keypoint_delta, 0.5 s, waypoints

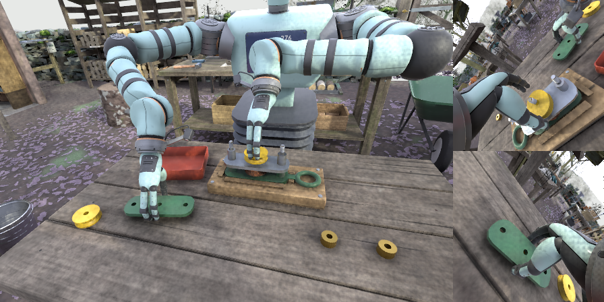R -172 352 385, 0 100 0, -8 0 -100, 57, tips 12 5 104, 17 74 105, 3 75 106. L 52 262 468, 0 100 0, 27 0 96, 72, tips 13 3 104, 18 -82 105, 3 -82 105. Base. Camera 377, -3 50 86, 100 7 0

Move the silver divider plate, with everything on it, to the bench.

R500501500501499510499499490t500494500i500505500m500506500 L500540500496500484504501515t500491501i500506501m500503500 B500500500
